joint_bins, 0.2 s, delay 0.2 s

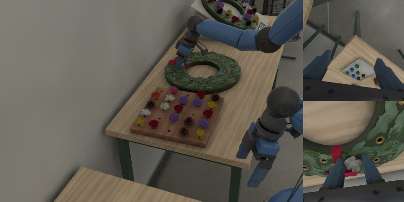R joints 44 30 65 4 -75 -12, 530 -624 785, 29 -18 -94, 53 85 0, 40. L joints -14 1 127 -5 -110 12, 453 137 887, 30 0 -95, 0 100 0, 94. Torso joints 636. Base. Camera 716 800 1618, -2 -81 -58, -99 8 -7

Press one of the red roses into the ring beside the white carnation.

122 116 163 127 105 131 125 128 128 128 128 128 128 255 128 128 128 128
